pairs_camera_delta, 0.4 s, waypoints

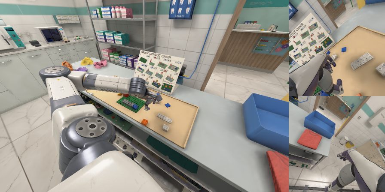R 537 339 -85, 0 78 63, 78 -39 48, 96, tips 15 -12 123, 21 106 124, 4 106 125, -13 107 122, -28 104 102. L 42 66 613, 1 78 63, -57 52 -63, 28, tips 16 -17 111, 16 -77 112, 6 -44 73, -10 -40 65, -21 -39 59. Base. Head 52 39. Camera 517, 0 -78 -63

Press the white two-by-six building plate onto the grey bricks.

R: position x=+0 y=+0 z=+0 | L: position x=+61 y=+23 z=-18 rotation rx=+0.0 ry=+0.1 rz=+0.7 grip=-11 thumb thumb_x=+0 thumb_y=-1 thumb_z=-4 index index_x=+0 index_y=+1 index_z=-5 middle middle_x=+0 middle_y=+0 middle_z=+0 ring ring_x=+0 ring_y=+0 ring_z=+1 little little_x=+0 little_y=+0 little_z=+1 | base forward=+0 left=+0 turn_left=+0.0
